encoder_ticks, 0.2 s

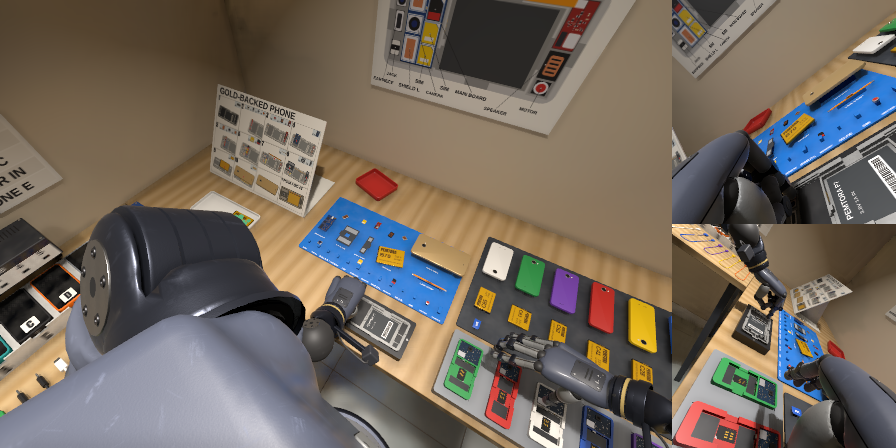R joints 26 25 -35 85 84 -76 -73, 460 -65 89, -4 26 -97, -13 96 26, 96, tips 15 -12 123, 21 106 124, 4 106 125, -13 107 122, -28 104 102. L joints -39 12 -9 121 -50 -41 68, 334 272 33, 34 15 -93, -85 -38 -37, 0, tips 21 -44 80, 17 -48 125, 6 -43 75, -10 -40 66, -22 -39 60. Torso joints 814. Base. Head 51 51. Camera 97 59 716, 39 49 -78, 78 -62 0
2345,2333,1648,3017,2999,1184,1217,96,15,-12,123,21,106,124,4,106,125,-13,107,122,-28,104,102,1599,2182,1944,3422,1475,1584,2817,0,21,-44,80,17,-48,125,6,-43,75,-10,-40,66,-22,-39,60,814,0,0,2048,2633,2629

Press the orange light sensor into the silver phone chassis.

2345,2333,1648,3018,2999,1184,1217,96,15,-12,123,21,106,124,4,106,125,-13,107,122,-28,104,102,1596,2186,1943,3439,1487,1573,2805,0,21,-44,80,18,-48,125,6,-43,75,-10,-40,66,-22,-38,60,814,0,0,2048,2632,2629
